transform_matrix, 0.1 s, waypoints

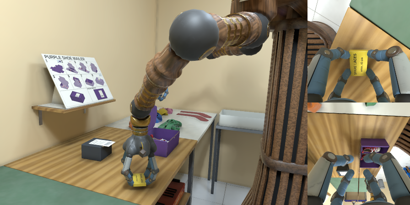R 624 -193 271, -2 37 -93, -73 63 26, 46, tips 0 -33 179, 33 0 179, 0 32 179, -32 0 179. L 444 420 35, 0 0 -100, 24 97 0, 67, tips 0 44 177, 42 -3 177, 3 -43 177, -42 2 177. Base. Camera 80 1184 471, 37 -91 -16, -92 -38 3
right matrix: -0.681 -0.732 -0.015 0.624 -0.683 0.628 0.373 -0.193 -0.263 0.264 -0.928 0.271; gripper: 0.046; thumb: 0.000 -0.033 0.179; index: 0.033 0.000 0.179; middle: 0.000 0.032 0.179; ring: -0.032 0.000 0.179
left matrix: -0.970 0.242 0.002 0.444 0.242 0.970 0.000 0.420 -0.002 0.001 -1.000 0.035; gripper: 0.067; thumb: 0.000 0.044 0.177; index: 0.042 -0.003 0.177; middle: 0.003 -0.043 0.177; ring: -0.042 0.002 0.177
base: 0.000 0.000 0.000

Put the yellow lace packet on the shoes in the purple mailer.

right matrix: -0.681 -0.732 -0.015 0.624 -0.683 0.628 0.373 -0.194 -0.264 0.264 -0.928 0.271; gripper: 0.045; middle: 0.000 0.033 0.179; ring: -0.033 0.000 0.179
left matrix: -0.972 0.233 0.005 0.444 0.233 0.972 0.002 0.421 -0.004 0.003 -1.000 0.048; gripper: 0.052; thumb: 0.000 0.035 0.174; index: 0.031 0.009 0.173; middle: -0.005 -0.032 0.173; ring: -0.033 -0.007 0.174
